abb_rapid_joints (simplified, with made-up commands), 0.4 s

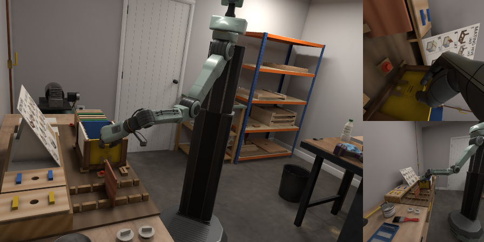R joints 18 33 62 -50 -75 15, 639 -369 147, -46 -49 -74, 73 -69 0, 8, tips 20 37 148, 21 74 150, 8 54 76, -13 51 67. Torso joints 826. Base. Camera 1653 257 679, -92 -25 -29, -31 94 15
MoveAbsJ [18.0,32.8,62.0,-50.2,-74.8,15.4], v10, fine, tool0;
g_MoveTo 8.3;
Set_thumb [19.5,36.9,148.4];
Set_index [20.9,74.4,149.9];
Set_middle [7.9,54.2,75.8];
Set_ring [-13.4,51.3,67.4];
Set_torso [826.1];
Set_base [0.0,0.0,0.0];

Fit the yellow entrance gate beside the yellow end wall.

MoveAbsJ [18.0,32.8,59.8,-50.6,-73.3,17.0], v40, fine, tool0;
g_MoveTo 0.0;
Set_thumb [21.1,53.0,143.5];
Set_index [23.7,57.3,144.1];
Set_middle [7.8,54.2,75.8];
Set_ring [-13.3,51.4,67.3];
Set_base [0.1,0.0,0.0];
